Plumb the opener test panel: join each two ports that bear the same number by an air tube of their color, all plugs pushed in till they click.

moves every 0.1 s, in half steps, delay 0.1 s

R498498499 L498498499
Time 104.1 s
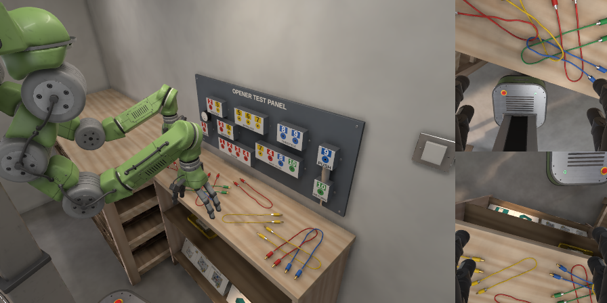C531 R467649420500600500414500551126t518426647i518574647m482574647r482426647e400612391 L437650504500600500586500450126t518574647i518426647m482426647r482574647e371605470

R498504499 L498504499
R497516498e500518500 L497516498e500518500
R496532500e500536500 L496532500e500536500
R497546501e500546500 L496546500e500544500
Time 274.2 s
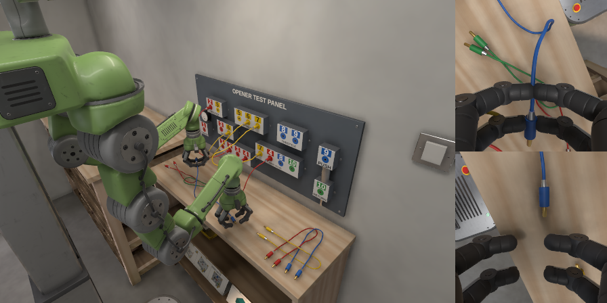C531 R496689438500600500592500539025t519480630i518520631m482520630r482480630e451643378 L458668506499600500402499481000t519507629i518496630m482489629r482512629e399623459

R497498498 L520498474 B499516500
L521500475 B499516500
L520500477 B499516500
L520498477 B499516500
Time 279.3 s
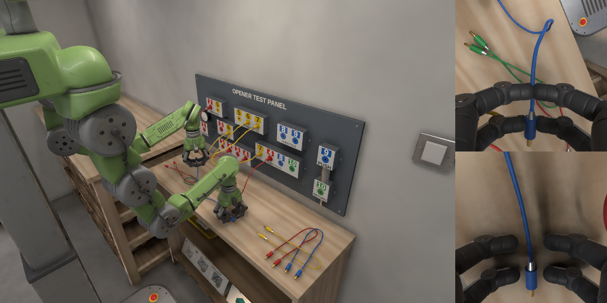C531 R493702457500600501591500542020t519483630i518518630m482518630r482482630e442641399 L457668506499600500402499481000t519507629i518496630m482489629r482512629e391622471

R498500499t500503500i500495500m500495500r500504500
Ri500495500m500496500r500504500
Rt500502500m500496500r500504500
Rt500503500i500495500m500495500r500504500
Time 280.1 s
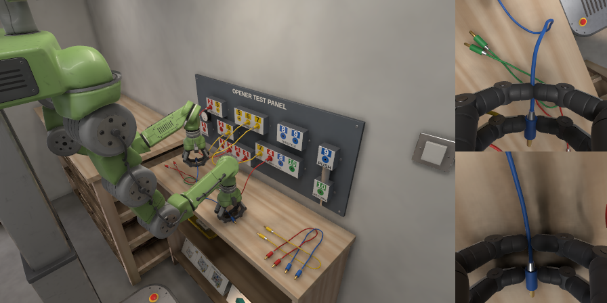C531 R493702457500600500591500543002t519490630i518508630m482513630r482486630e442641399 L457668506499600500402499481000t519507629i518496630m482489629r482512629e391622471

Rt500504500
Rt500504500i500494500
Rt500503497i500494496m500494497r500506497
Rt500507494i500488492m500488494r500512494
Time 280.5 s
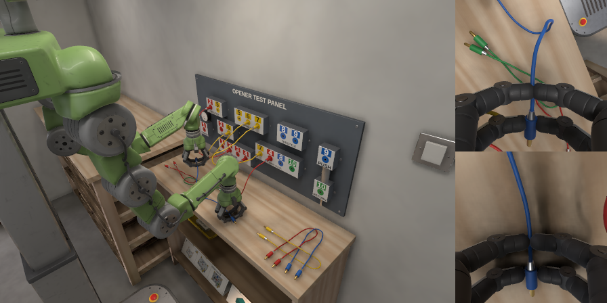C531 R493701457500600501590499543000t519492632i518507632m482514630r482486631e442641399 L457668506499600500402499481000t519507629i518496630m482489629r482512629e391622471

Rt500511492i500483488m500484491r500516491
Rt500510493i500484489
Rm500487493
R498498499i500485490 L497498498
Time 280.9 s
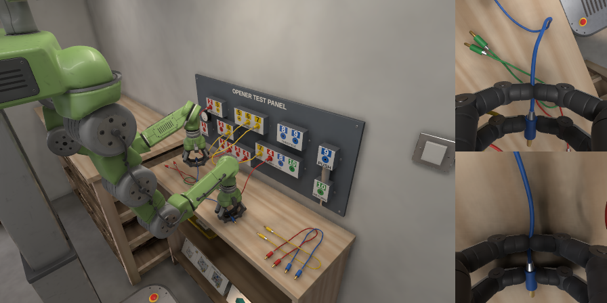C531 R493702457500600501591500542000t519492630i518506630m482510629r482488630e442641399 L457668506499600500402499481000t519507629i518496630m482489629r482512629e391622471

R495486497 L487498490502506501500
R489472491 L473500479503514502500
R468468472498496499500 L452500463507532504500
R447468452498486499500 L438500447510552506500
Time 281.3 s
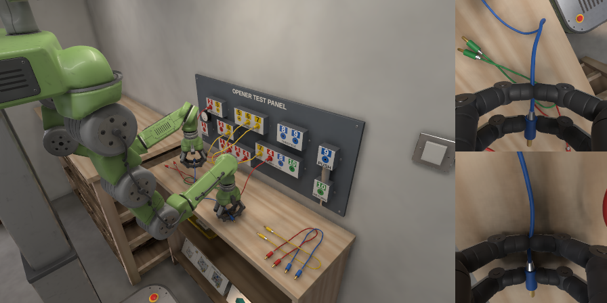C531 R491698456500600501590500543000t519492630i518506630m482510629r482488630e441642398 L454668503498600502401499489000t519507629i518496630m482489629r482512629e388623470

R458458452498460499500 L447496436515566506500
R490442466497434498500 L472494430518574506500
R526426483495416497500 L508492431519576504500
R553414497493406496500 L539488435518572501500
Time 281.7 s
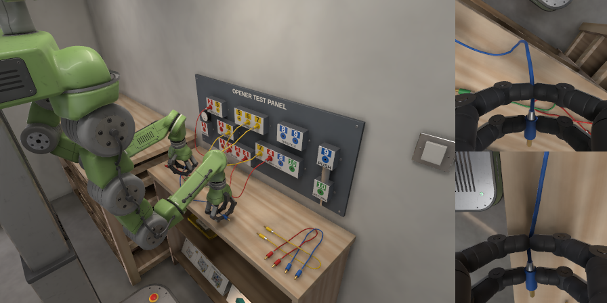C531 R485688447502600499569499572000t519492630i518506630m482510629r482488630e435643390 L445667489499599515408493538000t519507629i518496630m482489629r482512629e375623461

R567406505496402495500 L564486435514558499500
R570404504497400494500 L578484435510544499500
R570406499497402494500 L579482433505528499500
R568410498500404493500 L575480435501512498500
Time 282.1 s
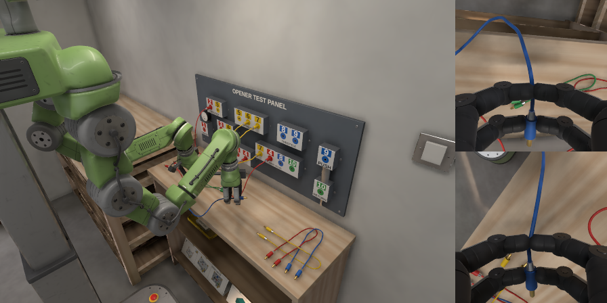C531 R499668448507600500504499600000t519492630i518506630m482510629r482488630e443637397 L460664476507597524430487570000t519507629i518496630m482489629r482512629e379622459

R566412499501410494500e525472512 L572480440499504497500e569476485
R561420499501418494500 L565482448
R547438502499442497500 L548488461
R528460503501470498500 L531492474
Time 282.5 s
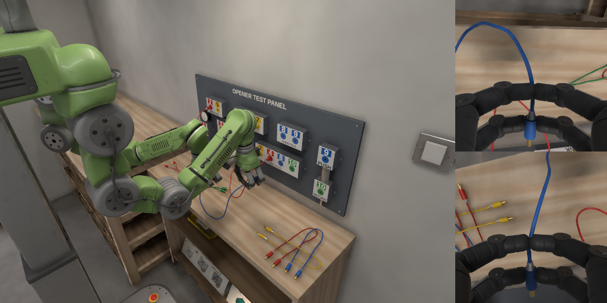C531 R514650448509599506444500583000t519492630i518506630m482510629r482488630e453626402 L475660463508597525433487573000t519507629i518496630m482489629r482512629e394618455

R510478503 L514494488
hold
hold
hold
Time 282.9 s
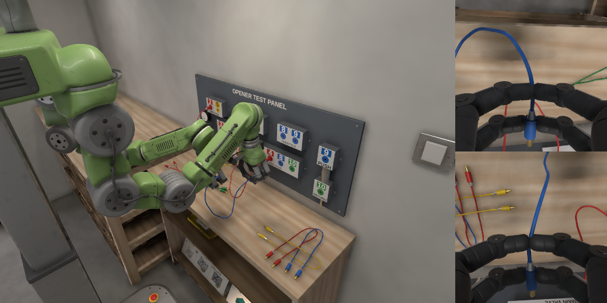C531 R516647448509599508438500578000t519492630i518506630m482510629r482488630e456621403 L478659461508597524433487573000t519507629i518496630m482489629r482512629e398617454

R498500499
hold
hold
B500499500
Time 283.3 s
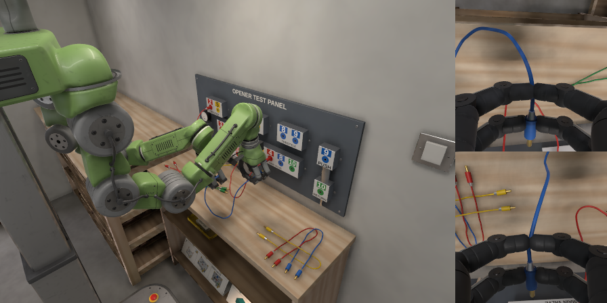C531 R516647448509599508438500579000t519492630i518506630m482510629r482488630e456621403 L478660461508597524433488573000t519507629i518496630m482489629r482512629e398617454

B500497500
B500495500
R498498499500498500500 B500494500
B500493500
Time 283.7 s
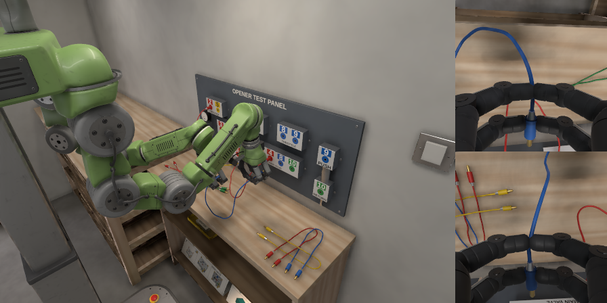C531 R517647447509599508438500578000t519492630i518506630m482510629r482488630e456621402 L479659460508597524432488573000t519507629i518496630m482489629r482512629e399617453

B500491500
B500490500
B500490500
B500490500
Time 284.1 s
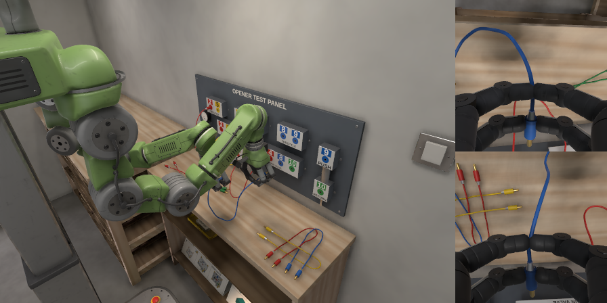C531 R520647444509599508437500578000t519492630i518506630m482510629r482488630e459621399 L481659457508597524432488573000t519507629i518496630m482489629r482512629e401617451

B500490500
B500490500
B500491500
B500491500
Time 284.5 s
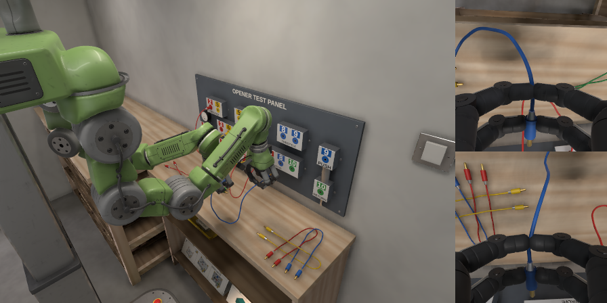C531 R523647441509599508437500578000t519492630i518506630m482510629r482488630e462621396 L484659454508597524432488573000t519507629i518496630m482489629r482512629e404617447

B500492500
B500493500
B500494500
B500496500
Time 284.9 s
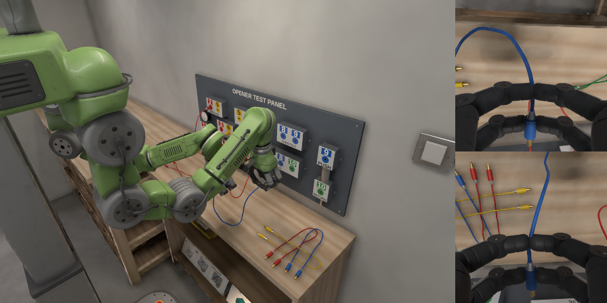C531 R525647438509599508437500578000t519493630i518506630m482510629r482488630e464621393 L487659451508597524432488573000t519507629i518496630m482489629r482512629e406617445

B500498500
hold
B500499500
B500497500
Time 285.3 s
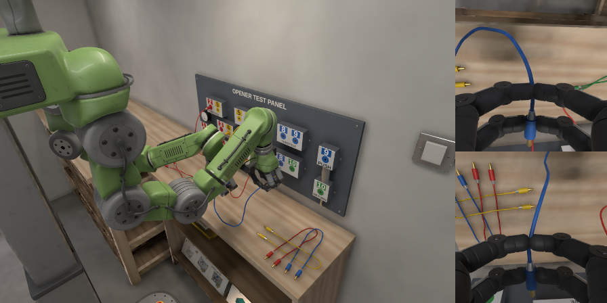C531 R525647438509599508437500578000t519493630i518506630m482510629r482488630e465621392 L487659451508597524432488573000t519507629i518496630m482489629r482512629e407617444

B500496500
B500495500
B500493500
B500492500
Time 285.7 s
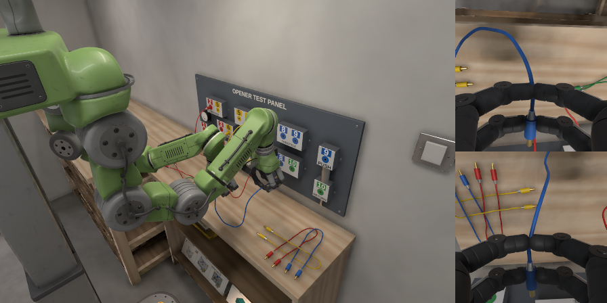C531 R526647436509599508437500578000t519493630i518506630m482510629r482488630e466621391 L488659449508597524432488573000t519507629i518496630m482489629r482512629e408617443

B500491500
B500490500
B500490500
B500490500
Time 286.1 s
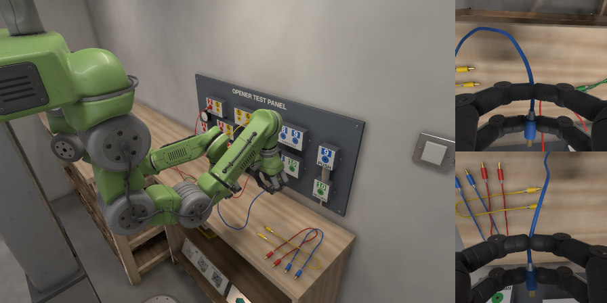C531 R529647433509599508437500578000t519493630i518506630m482510629r482488630e468621388 L491659446508597524432488573000t519507629i518496630m482489629r482512629e411617440

B500490500
B500490500
B500491500
B500492500
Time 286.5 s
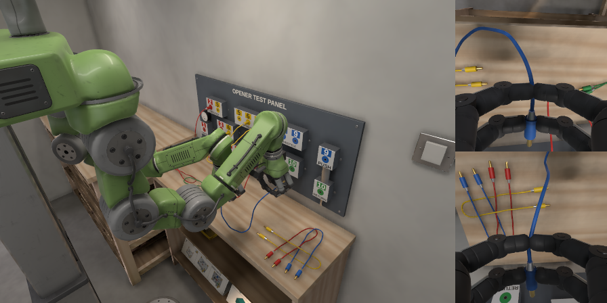C531 R532647430509599508437500578000t519493630i518506630m482510629r482488630e471621385 L494659443508597524432488573000t519507629i518496630m482489629r482512629e413617436

B500493500
B500494500
B500495500
hold
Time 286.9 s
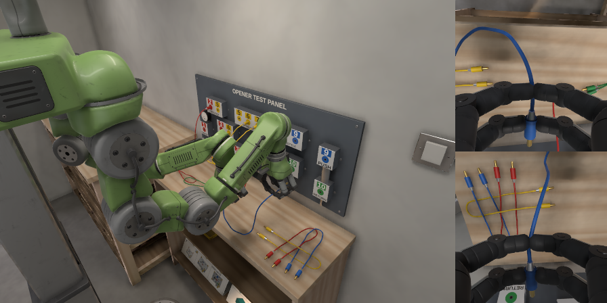C531 R534647428509599508437500578000t519493630i518506630m482510629r482488630e473621383 L496659441508597524432488573000t519507629i518496630m482489629r482512629e416617434

B500499500
B500498500
B500496500
B500494500
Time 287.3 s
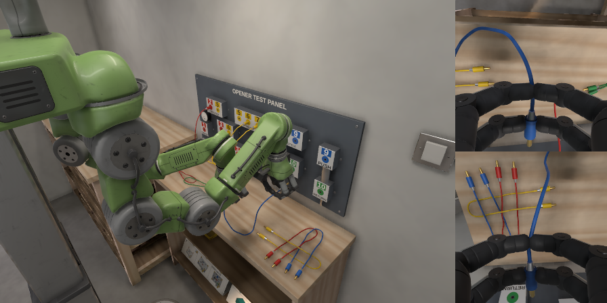C531 R534647427509599508437500578000t519493630i518506630m482510629r482488630e474621382 L496659440508597524432488573000t519507629i518496630m482489629r482512629e416617433

B500494500
B500496500
hold
hold
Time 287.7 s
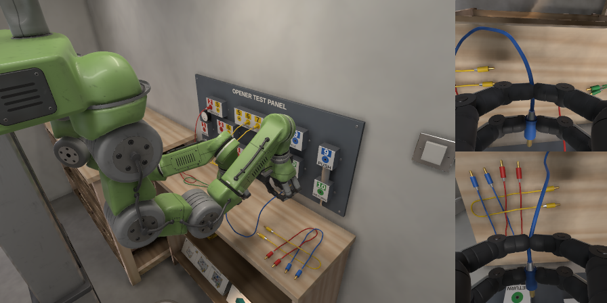C531 R536647425509599508437499578000t519493630i518506630m482510629r482488630e475621380 L498660438508597524433488573000t519507629i518496630m482489629r482512629e418617432

hold
hold
hold
hold
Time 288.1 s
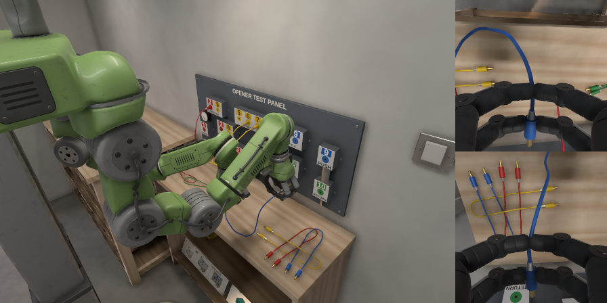C531 R536647426509599508437500578000t519493630i518506630m482510629r482488630e475621380 L497659439508597524432488573000t519507629i518496630m482489629r482512629e418617432

R504498493 L490498508
R507498488 L479498525
R508498486 L464498549
R512498484 L460494567
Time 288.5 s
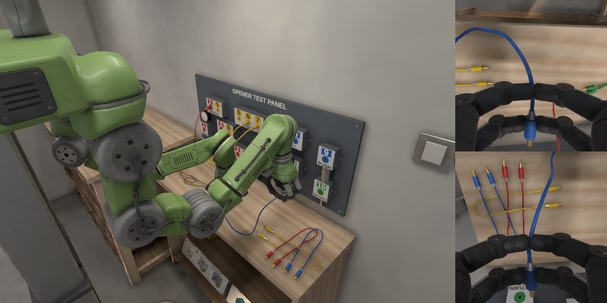C531 R537647424509599508437500578000t519493630i518506630m482510629r482488630e476621380 L495659442508597524433488573000t519507629i518496630m482489629r482512629e416617432

R519498476e507490492 L493490570e483504513
R524498470 L541484561e547482519
R517500480 L583482537
R506500494e499492497 L605488518e554484506
